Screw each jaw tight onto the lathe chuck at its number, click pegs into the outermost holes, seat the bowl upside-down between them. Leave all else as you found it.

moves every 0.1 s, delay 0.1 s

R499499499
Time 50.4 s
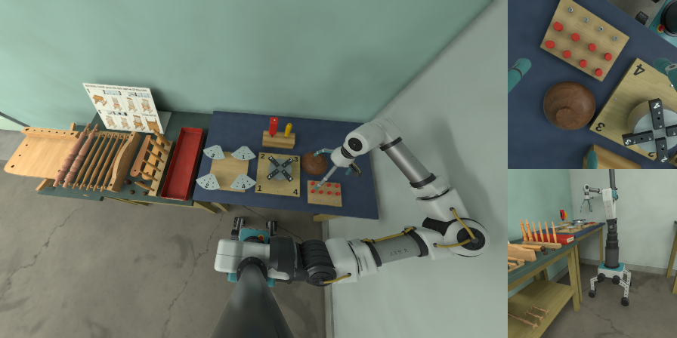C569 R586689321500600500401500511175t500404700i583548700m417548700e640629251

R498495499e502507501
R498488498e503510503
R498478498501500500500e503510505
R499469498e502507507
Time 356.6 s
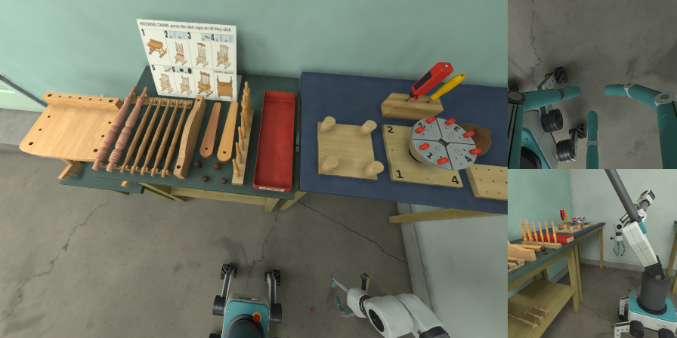C569 R591717195499600493563495422036t500476700i522512700m479512700e615583138

R501525487500502499500t500501500i498499500m501499500
R502537481499503499500t500504499i494497498m506497498
R503552473499504498500t500498501i503502501m497502501
R504563468498504498500
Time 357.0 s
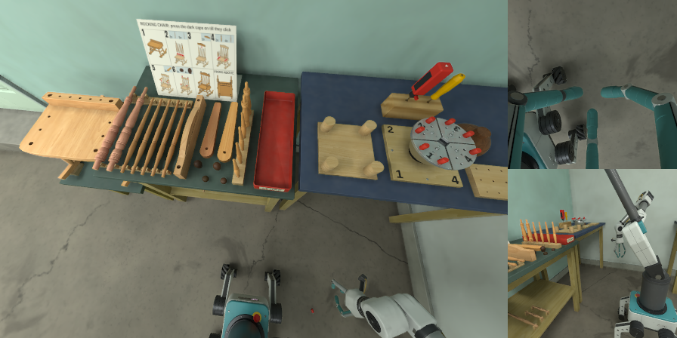C569 R591723192500600493562495421027t500479699i517510699m483510699e618585141

R504571464498505498500
R504575462498505498500
R504577461498505497500
R504577460498505497500
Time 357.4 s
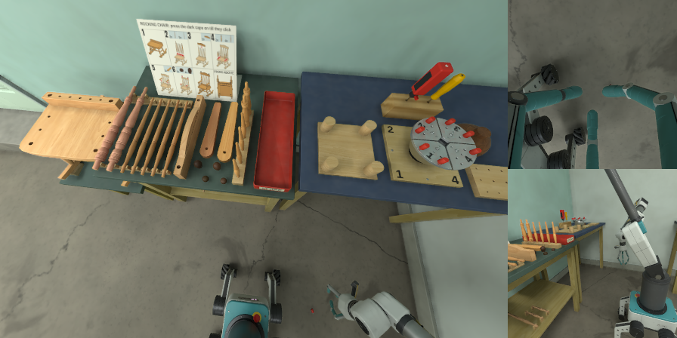C569 R593744181501600491557492418032t500478700i519511700m481511700e628599148

R505577461498505497500
R505577460498505497500
R505577460498505497500
R505577460498505497500
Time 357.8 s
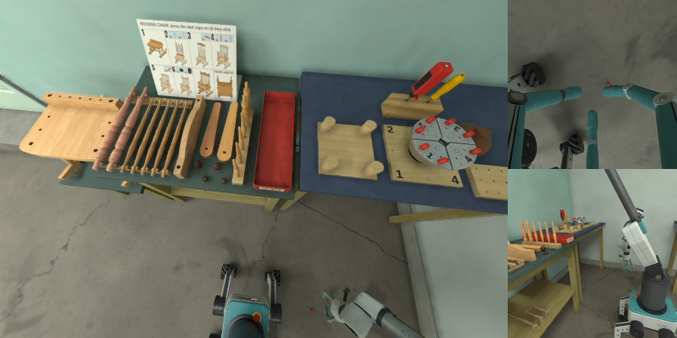C569 R595769169502599489552489415032t500478700i519511700m481511700e636621154

R505577461498505497500
R505577461498505497500
R504577461498505497500
R505577461498505497500
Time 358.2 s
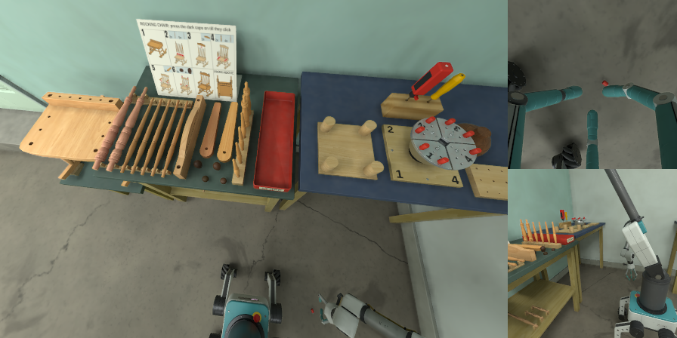C569 R597794157504599487547486413032t500478700i519511700m481511700e638644159

R505577460497505498500e486572509
R505577461498505498500e482571508
R505576461498505498500
R505574462498505497500
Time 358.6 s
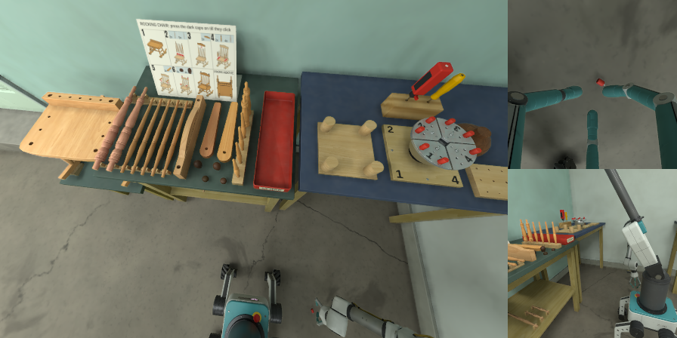C569 R598819144506599484542483411032t500478700i519511700m481511700e635666162

R504566465498505497500
R503557471498504498500
R502542478499503498500
R502529485
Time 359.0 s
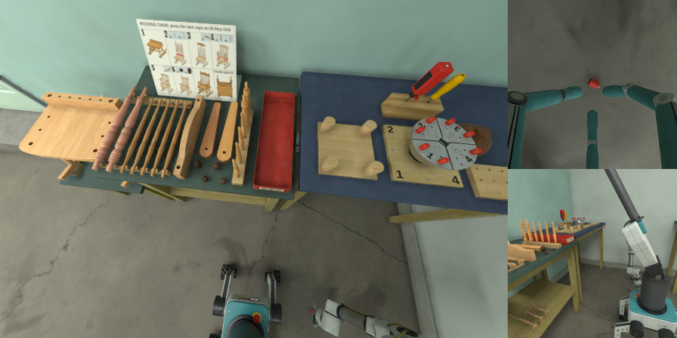C569 R600841133507598481536480409032t500478700i519511700m481511700e627686161

R501515491500501499500
hold
R500501499
hold
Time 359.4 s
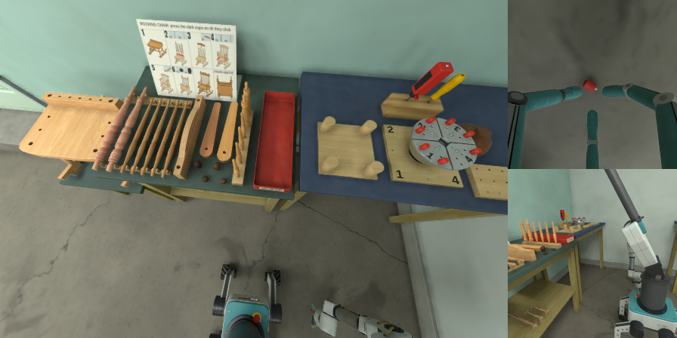C569 R601848129507598481535479409032t500478700i519511700m481511700e623692160

hold
hold
hold
R500499500
hold
R501500500
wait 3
